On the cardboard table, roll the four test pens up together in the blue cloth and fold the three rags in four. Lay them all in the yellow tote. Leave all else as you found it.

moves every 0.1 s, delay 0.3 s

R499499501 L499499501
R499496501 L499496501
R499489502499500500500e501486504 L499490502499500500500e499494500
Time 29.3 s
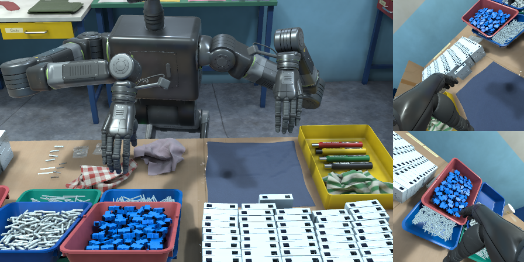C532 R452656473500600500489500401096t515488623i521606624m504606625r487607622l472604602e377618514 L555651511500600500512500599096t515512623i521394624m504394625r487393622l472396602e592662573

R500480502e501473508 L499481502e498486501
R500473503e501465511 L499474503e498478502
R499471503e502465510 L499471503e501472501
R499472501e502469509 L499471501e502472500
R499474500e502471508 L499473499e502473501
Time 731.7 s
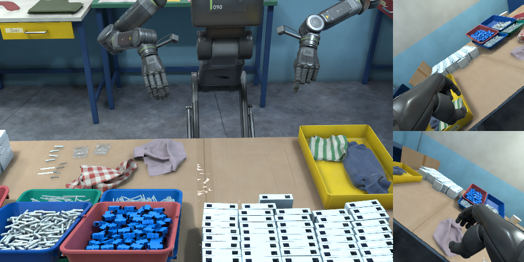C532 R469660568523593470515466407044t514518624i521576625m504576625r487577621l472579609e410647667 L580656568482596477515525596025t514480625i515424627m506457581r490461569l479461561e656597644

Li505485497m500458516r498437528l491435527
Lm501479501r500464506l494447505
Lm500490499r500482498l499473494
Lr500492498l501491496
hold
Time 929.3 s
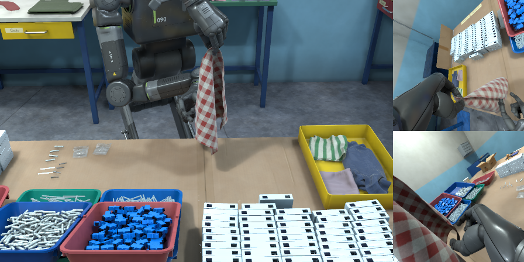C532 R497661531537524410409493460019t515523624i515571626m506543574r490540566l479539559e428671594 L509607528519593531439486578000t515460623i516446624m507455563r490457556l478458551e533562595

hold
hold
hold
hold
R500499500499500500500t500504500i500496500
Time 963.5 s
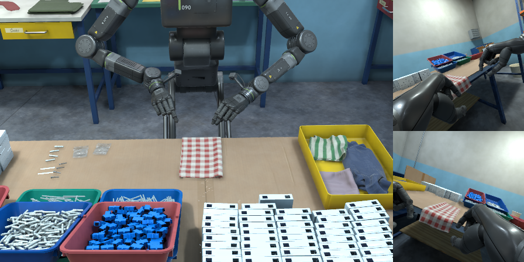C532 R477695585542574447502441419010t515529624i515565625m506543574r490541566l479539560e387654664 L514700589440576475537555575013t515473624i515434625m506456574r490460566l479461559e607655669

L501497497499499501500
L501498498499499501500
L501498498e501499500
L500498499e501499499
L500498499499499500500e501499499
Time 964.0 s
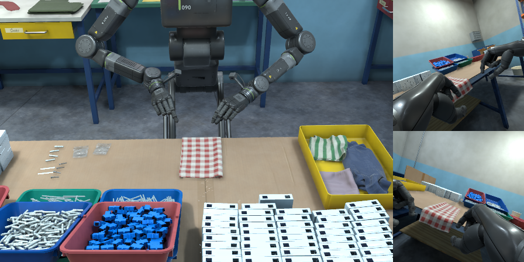C532 R477695585542574447502441419010t515529624i515565625m506543574r490541566l479539560e387654664 L514699588438574472535558574013t515473624i515434625m506456574r490460566l479461559e606656671

L500499499
hold
hold
hold
hold
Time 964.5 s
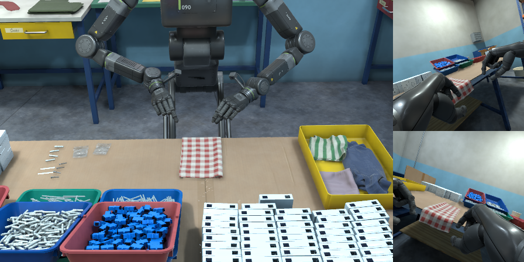C532 R477695585542574447502441419010t515529624i515565625m506543574r490541566l479539560e387654664 L515698587439573471534558574013t515473624i515434625m506456574r490460566l479461559e605656671

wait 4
L501500499t500501500i500497500
Lt500509502i500488502m500500511r500501505l500500501
Lt500523502i502475502m498486535r499499525l501502514
Lt500533499i502468499m498463546r498473550l499490538
Lt500530497i505474497m498443537r498440548l494458546
Li505485497m500458516r499441528l492438528
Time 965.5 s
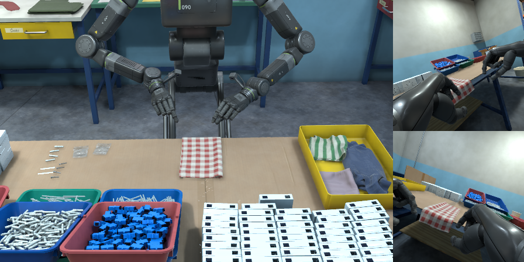C532 R477695585542574447502441419010t515529624i515565625m506543574r490541566l479539560e387654664 L515698587439573470534558574029t515482626i515421628m506456589r490462575l479462563e605656671

Lm500475501r500465507l495449506
Lm500488499r500485498l499474494
Lr500491498l500490496
Rt500498501i500502501m500500501 Ll500495497
Rt500490502i500512502m499501512r500500503l501499501
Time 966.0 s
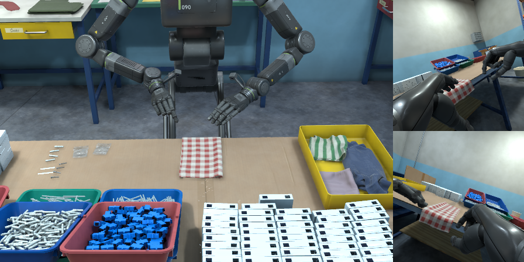C532 R477695585542574447502441419010t515529624i515565625m506543574r490541566l479539560e387654664 L515698587439573470534559574096t515512623i521395624m504397625r488400623l472401605e605656671

Rt500476502i501524502m498510532r499501525l502497513
Rt500466499i503532499m497538546r497526551l499509538 Ll500501501
Rt500469497i503527497m498559537r495556550l493540546
Ri505517496m500551517r498563528l491566527 Ll500500501
Rm501525502r501535507l492553505 Ll500499499
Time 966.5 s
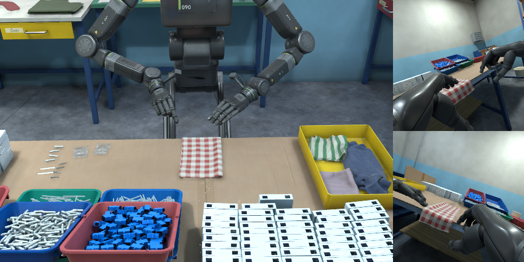C532 R477695585542574447502441419050t515507627i516589628m504554608r489542594l480536577e387654664 L515698587439573470534559574096t515512623i521395624m504394625r488393621l472396602e605656671

Rm500509499r502516498l499524495
Rm500504500r500507498l501508496
hold
R501501500498499500500t500509501i500498500m500494500r500497499l501500500 L499500500498499501500t500496501i500504501m500504500r500505500l499505502
R503503500494499499500i500493500m500488500r500490500l500494503 L499502499494497503500t500491501i500510501m500510500r500511500
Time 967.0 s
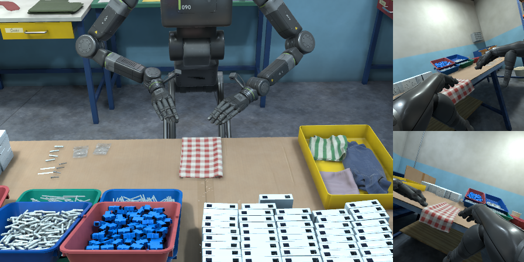C532 R477695585542574447502441419096t515488623i521601626m504606625r488605622l472602604e387654664 L515698587439573470534558574096t515512623i521395624m504394625r488393621l473399604e605656671

R505506500490498498500t500508501r500490500l500493504 L499504499491495504500t500496501i500504501m500503500r500507500l499501501
R505508500488498498500t500504500i500501499m500495500r500495500 L499505499489494504500t500493502i500503501m500503500r500506500l500499500
R506508500488498499500t500502500i500502499m500500499r500498500l500499501 L499505499488493504500t500496500i500502500m500503500
R506508500488498499500t500506501i501500500m500499500r500499500l501500500 L499506499489493504500t500496500m500505500
R507508500488498498500t500501500i500501500 L499506498489494504500m500505500
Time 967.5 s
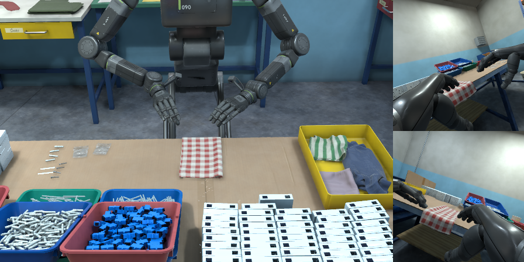C532 R479697585544565438503430428083t515498624i521597626m504595625r487596622l472595607e390657666 L514700587437565457526570567089t515504625i521402626m504400625r488403621l472404607e599662678

R506508499488498498500i500498500 L498505498488494504500t500501500i500498500m500501500
R506507498488498498500 L498506498488493504500t500495501i500502500m500502500
R506507497488499499500t500499500 L498506498489493503500t500501500i500500499m501500500
R506507497488499499500 L497505497489493502500t500497500i500501500m500502500
R506507496488500499500 L496505496489493502500t500493500i500503500m500503500
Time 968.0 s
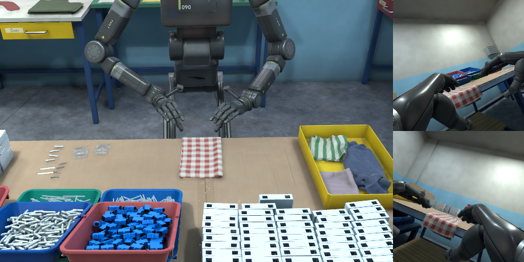C532 R482700584548549427503416445079t515500624i521594626m504594625r487595622l473596606e396661665 L513702585439549438513584553080t515500625i521405626m504405625r488404621l473404607e587669685

R505507495489500499500 L497506495488493502500t500488500i500506501m500504500
R506507495489500499500 L497506494488493501500t500503499i500500499m500499500
R506507495489500499500 L496505494489493501500i500498499
R506507495489501499500 L496505495489493501500
R505507495489501499500 L496506495489493501500i500499500
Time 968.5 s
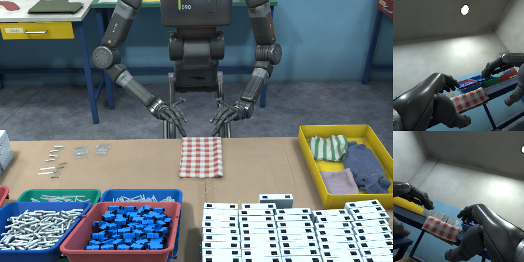C532 R485703582549532419502407464080t515499624i521594626m504594625r487595622l473596606e405665661 L512704583446532422504593536073t515495625i521408625m504407625r488404621l473404607e573673685

R505507494489500499500 L496506495489493501500
R505506495490500499500 L496505495490494501500
L498503497494496500500
hold
hold
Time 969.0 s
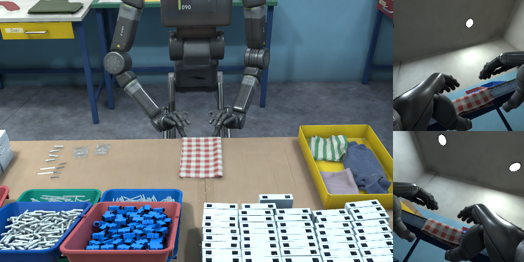C532 R487706580549517414500402481080t515499624i521594626m504594625r487595622l473596606e418669656 L511706581455517412499598519080t515500624i521406625m504406625r488404621l473404607e561676679

hold
R502500488500500501500 L500499488
R504499475t500501500i500499500r500499500l500499501 L500498475501500500500t500499500i500501500m500501500r499502500l500501500
R506499467t500504500m500499500 L499498467
R505500467t500502500r500498500 L498500467i500501500m499500500r500502500
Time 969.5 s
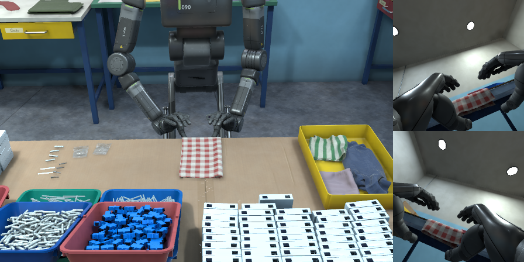C532 R487706578549516414501402482080t515499624i521594626m504594625r487595622l473596606e419669655 L511706579456515411500599517080t515500624i521406625m504406625r488404621l473404607e559676677

R506500468t500503500i500499500l500499500 L497500467t500499500i500501500m500501500l500500501
R506500470500501500500t500507500i500496500m500497500r500498500l500499501 L497500469t500498500i500502500m500502500r500502500l500501501
R505499473t500501500i500501500m500499500 L497499473t500495501i500503501m500501500
R504499478t500505500i500498500m500498500r500497500l500498501 L498497478t500497500i500503500m500502500r500502500
R502498488t500498500i500498500m500498500 L499496488t500497500i500502500m500501500r500502500l500502501
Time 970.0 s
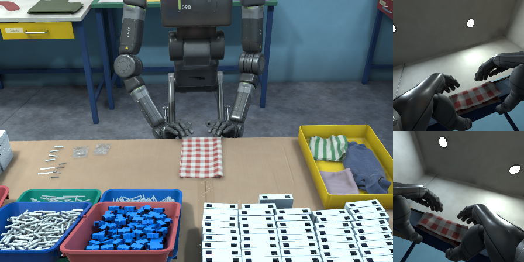C532 R490706562549515414501402483073t515504624i521592626m504592625r487593621l473594607e430668645 L509706562456516412499598518077t515499624i521407625m504407625r488407621l472405607e554673660

R501497497t500502500i500499500m500497500r500497500l500495502 L500496497t500494500i500503500m500502500r500505500l500505502
R499497505i500496500m500496500r500496500e490499500 L501496505t500497500i500503500m500505500l500504501
R498497510i501500500m500499500r500495500l500496501 L501496510t500498500m500501500r500505500l500505501
R498496512t500507500i500497500m500499500r500496500l500497500 L502496512t500494500i500505500m500502500r500505500l500504500
R497496513t500504500i500497500m500495500r500496500l500498500 L502496514t500497500m500504500l499501499
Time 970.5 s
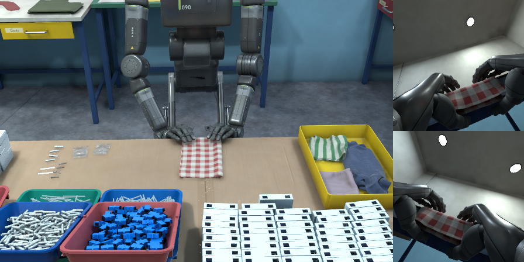C532 R491706557548516414501402483067t515507625i521589626m504588625r488588621l473589609e434667641 L509705557456516412499598518065t515492625i521413625m504411625r487413621l473412610e552672656

R497495514t500504500i500492500r500495500l500496500 L502495514t500496500i500505500m500505500r500505500l499498499
R497495514t500503500i500494500m500493500r500495500l500496500 L502496514t500497500i500505500m500507500r500505500l499499498
R497494513t500504500m500495500r500495500l500496500 L502495513501500500500t500497500i500505500r500505500l499503498
R497493512502500500500t500506500i500496500m500495500r500495500l500497500 L502494512502500500500t500497500i500505500m500507500r500505500
R497492509503500500500t500503500i500495500m500495500r500495500l500496500 L502493510503500500500t500496500i500505500r500505500
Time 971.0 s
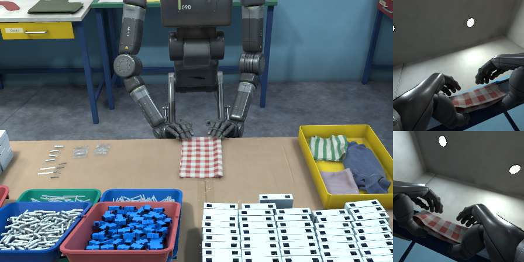C532 R490703564548516414501402482054t515513625i521582626m504582625r488581621l473583610e426667646 L510703564456516412500598518054t515487625i521420625m504418625r487420621l473418611e556674665

R499492508504499500500t500504500i500495500m500495500r500495500 L502493507503500501500i500505500m500505500r500504500l500504500
Rt500504500i500494500m500495500l500497500 L501495504503500501500t500496500m500505500
R500498501501500500500t500503500i500498500m500499500r500496500l500494500 Lt500499500i500501500m500501500r500502500l500504500
Rt500507499i500495499m500498499r500495500l500493500 Lt500495499i500503499m500501499r500505500l500505500
Rt500501500i500498500m500499500r500499500l500498500 Lt500498500i500501500m500501500r500501500l501500500
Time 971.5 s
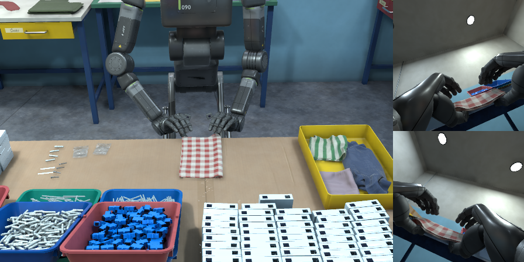C532 R489701568548520415501402478042t515519625i521575626m504575625r488574622l473578609e418667650 L510700568456520412499597523042t515483625i521426625m504425625r488426621l472424609e560675673

R500499500i500499500r500502500l500502500 Lt500497500i500502500r500503500l500503500
Lt500493499i500504500m500503500r500503500l500503500
Lt500497500i500501500m500501500r500501500l500502500
R500499501502500500500t500504500i500496500m500495500r500496500l500496500 L500499501501500500500t500493499i500503500m500502500r500503500l500503500
R500498502505500500500t500505499i500497499m500499499r500494500l500494500 L500498502503500500500t499500500i500501500m500502500r500500501l501500500
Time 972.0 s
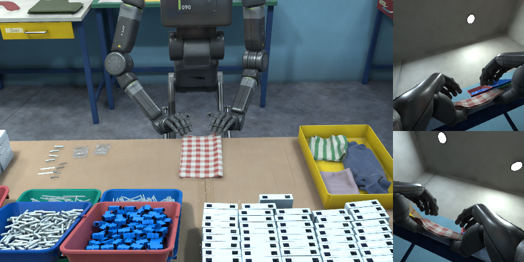C532 R489701568548520415501402478037t515521625i521572626m504573625r488573622l473575610e418667650 L510700568456521413499597523035t516478624i521429625m504427625r488430621l472428609e560675673

R499497503507500500500t500502500i500498500m500498500r500498500l500499500 L500498503505500500500t499497500i500504500m500505500r500504500l500504500
R499497503507500500500t500504500i500495500m500495500r500496500l500497500 L500498503507501500500i500504500m500505500
R500498502507500500500t500508500i500491500m500490500r500495500l500495500 L500499502507500500500t500497500i500504500m500505500r500506500l500505500
R501499502507500501500t500504500i500498500m500499500 L500500502507500500500t500497500i500504500m500505500r500505500l500505500
R500500501507500501500t500501500i500499500m500499500r500499500l500498500 L500500502507500500500t500492500i500504500m500505500r500505500l500505500
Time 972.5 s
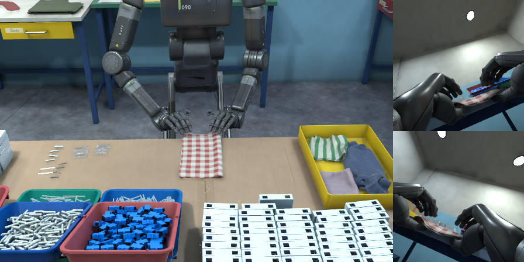C532 R488700569548527417501405470029t515525624i521569625m504569625r488569622l472571610e413666652 L510700569456526414499596530025t515473624i521434625m504432625r488434622l472432609e562675677

R500500501506500500500t500503500i500496500m500495500r500495500l500495500 L501500501506500500500t500494500i500504500m500505500r500505500l500505500
R500500501505500500500i500495500m500495500l500494500 L500500501504500500500t500497500i500505500m500505500r500505500l500505500
R500500500t500504500i500495500m500495500r500495500l500494500 L500500500503500500500t500497500i500505500m500505500r500505500l500505500
R500500499502500500500t500504500i500495500m500495500r500495500l500494500 Li500505500m500505500r500506500l500505500
Rt500504500i500495500r500495500l500494500 L501500499501500501500t500497500i500505500m500505500r500506500l500506500
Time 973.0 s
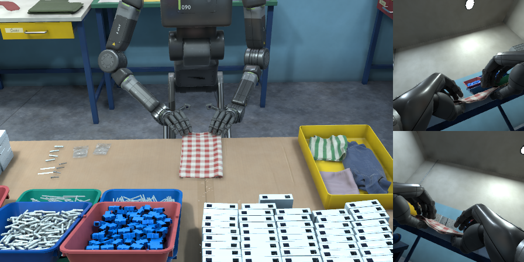C532 R489701570548536420501409459014t515532624i521561625m504561625r488561622l472563610e410666655 L510701570456536418500592540011t515466624i521440625m504440625r488442622l472440609e563675681

Rt500504500i500495500m500495500r500495500l501494500 Lt500496500i500505500m500505500r500506500l500506500
Rt499504500i500494500m500495500r500495500l501494499 Li500505500m500505500r500506500l501506500
Rt499504500i500494500m500495500r500495500l500494499 L500499500t500496500i500506499m500505500
Rt500505500i500494499m500495500r500494500 Lt500495500i500507499m500506500
Rt500506499i500494498m500494499r500495500 Lm500506499
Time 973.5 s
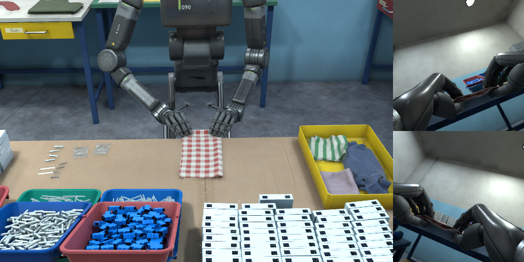C532 R488701570548538421501409458002t515537624i521554626m504554626r488554622l473554610e410666655 L510701570455537418499591542001t515463625i521447626m504447626r487451622l472449610e563675681

Rt500506499i500496499m500498499 Lt501490497i499506498m500504498
Rt501512496i499492497m500496497 Lt501481493i499510496m501506496
Rt501518494i498489496m500495497 Lt502476491i499512495m501507496
Rt502522492i498487495m500493497
hold
R500499500i499487495
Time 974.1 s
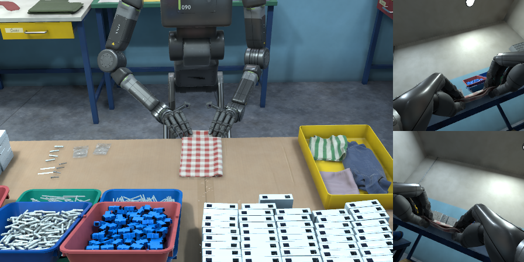C532 R488701570548538421501409458000t515537625i521552626m504552626r487548622l472549609e410666655 L510701570456537418499591541000t515464626i522451625m504450626r487453622l473451609e563675682

hold
hold
Re503504508
Re508509518
R501500500e511511525
Re514511525
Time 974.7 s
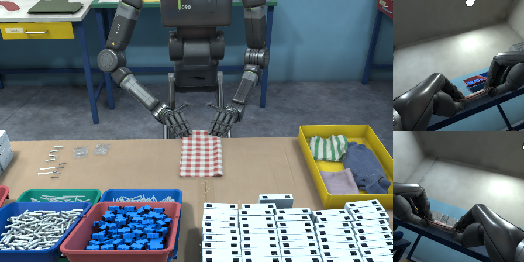C532 R488700570548537421501409458000t515537625i521551626m503552626r488547622l472549609e410666656 L510701570456537418499591541000t515464626i523452625m504451626r487453622l473451609e563675682

Re515510524
Re516509523
Re517508521
Re518507520
Re519506518
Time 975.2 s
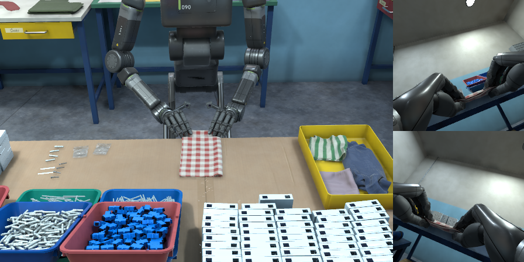C532 R488701570548538421501409458000t515537625i521551626m503552626r488547622l472549609e417672668 L510701570456537418499591541000t515464626i523452625m504451626r487453622l473451609e563675681

Re519505516
Re514504512
R500500500
hold
hold
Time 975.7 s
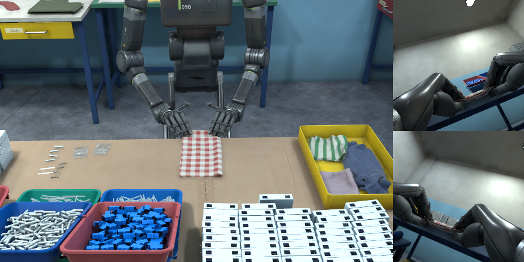C532 R489701570548538421501409457000t515537625i521551626m503552626r488547622l472549609e426674676 L510701570455537418499591541000t515464626i523452625m504451626r487453622l473451609e563675681

R500493504503500500500 L500493504504500500500
R500486509506499500500 L500486509508500500500
R500482513509499501500 L500482513510500500500
R499483513509500501500 L500482514510500500500
R500483512509500500500 L500483512509500500500
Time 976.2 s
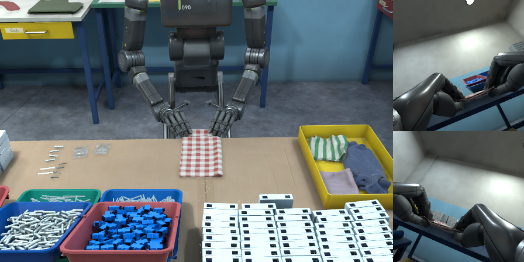C532 R489697572549542423501412453000t515537625i521551626m503552626r488547622l472549609e425674680 L510697573456542421499588548000t515464626i523452625m504451626r487453622l473451609e564675685

R500483511510500500500 L499483511509500500500
R500483511510500500500 L499483511510500501500
R499482511510500500500 L499483512511500501500
R499482511510500501500 L500483511511500501500
R500483511511500501500 L500483511510500500500
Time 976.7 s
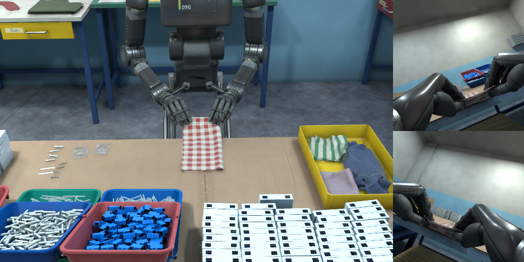C532 R488690579549554431502421439000t515537625i521551626m503552626r488547622l472549609e427674693 L510690579456554429499579561000t515464626i523452625m504450626r487453622l473451609e562674697

R500484511511500501500 L500483510510500500500
R500483511511500501500 L500483511511499501500
R499483511511500501500 L499483511512500501500
R499484510510501500500e523496510 L499484510511500500500
R500490506507501500500 L500490506507500500500
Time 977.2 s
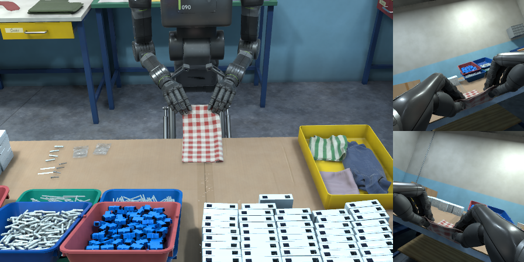C532 R488682585548566442503433426000t515537625i521551626m503552626r488547622l472549609e440672704 L510682586455566440498567575000t515464626i523452625m504450626r487453622l473451609e554672706

R500496501503500500500 L500496502
hold
hold
hold
R500495493505500500500e505503489 L500495492505500500500e501504487
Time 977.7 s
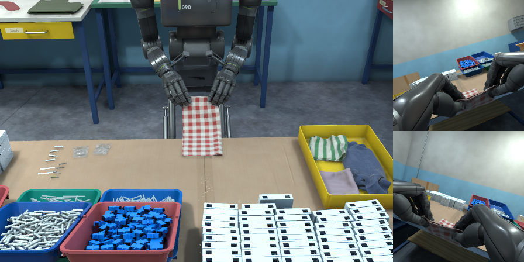C532 R488678588548572449502441419000t515537625i521551626m503552626r488547622l472549609e446671706 L510678589455572447498558581000t515464626i523452625m504450626r487453622l473451609e549672708

R501489486510500501500e510506476 L501489485510500501500e501507473
R501486480513500501500e510508465 L501486480512500501500e502509463
R501488480514500501500e505508461 L501488481513500501500e504508461
R500489481514500500500e499508458 L501489481513501501500e508507457
R500490481513500500500e494506455 L501490481513501501500e511505454
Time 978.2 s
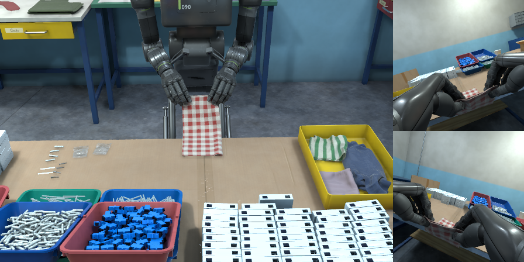C532 R488674584547577458503451413000t515537625i521551626m503552626r488547622l472549609e449673698 L510674585455577455498549587000t515464626i523452625m504450626r487453622l473451609e549674698

R501493480513500501500e491504453 L501493480513500500500e514502452
R501495478513500501500e489500451 L500495478513500500500e515499451
R501497477513500501500e488497451 L501496478513500500500e516495452
R501498477513500501500e487494452 L501497478513500501500e516492453
R501499477513500501500e486492454 L501499478513500500500e516490455
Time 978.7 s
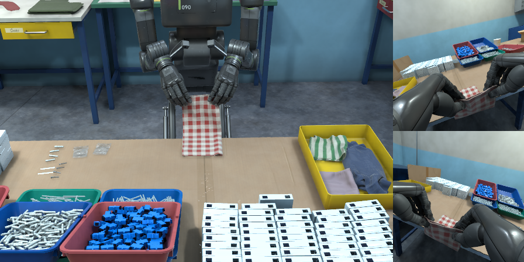C532 R488671575547585477503472404000t515537625i521551626m503552626r488547622l472549609e445676674 L510671575454585474498528596000t515464626i523452625m504450626r487453622l473451609e555676675

R501502478513500501500e486490457 L500502478513500500500e515487457
R500505478512500500500e486488460 L501505478513500500500e515486461
R500507478512500500500e487486462 L501506478512500501500e515484463
R501508479512500501500e488484464 L501507478512500501500e513483466
R501508479512500501500e489483466 L501508479512500501500i497510496e512481468
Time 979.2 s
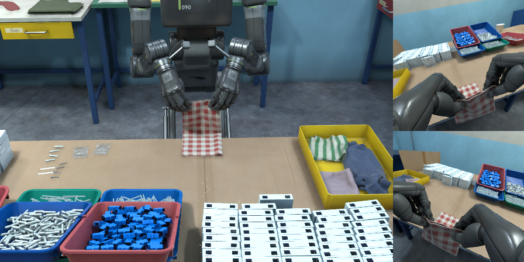C532 R489672563546589499503497400000t515537625i521552626m503552626r488547622l472549609e438671652 L510672564454589496498503600000t515464626i523452625m504450626r487453622l473451609e562670652

R501510481511500500500e490483471 L500510481511500501500e511482472
R500512482509500500500e491484475 L501512483509500500500e510483476
R501514484509500500500e492484477 L501514483508501500500e508484478
R501515484509500501500e493484477 L501514484508500500500e506484479
R501515485509500501500e495483478 L501515485509500500500e501485480
